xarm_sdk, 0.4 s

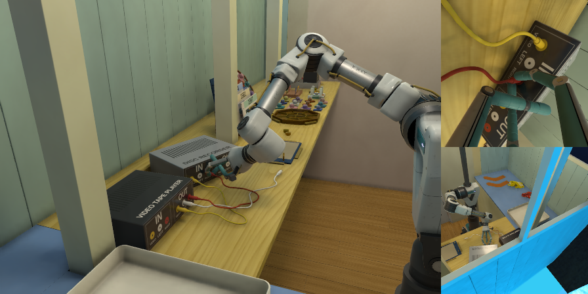R 672 -115 40, 76 -34 -56, 51 -23 83, 34, tips 0 52 156, 9 0 199, -9 0 199. Camera 237 888 553, 35 -87 -36, -93 -36 -3
arm.set_servo_cartesian([672.1, -114.5, 40.0, 124.0, -0.2, 65.8])
arm.set_gripper_position(166)
arm.move_thumb(0.0, 51.8, 155.9)
arm.move_index(9.2, 0.2, 199.2)
arm.move_middle(-9.3, -0.1, 199.0)

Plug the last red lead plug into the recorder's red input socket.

arm.set_servo_cartesian([671.3, -114.3, 39.9, 124.0, -0.2, 65.8])
arm.set_gripper_position(216)
arm.move_thumb(0.0, 51.7, 156.6)
arm.move_index(17.1, 4.1, 197.1)
arm.move_middle(-16.4, 4.0, 197.0)
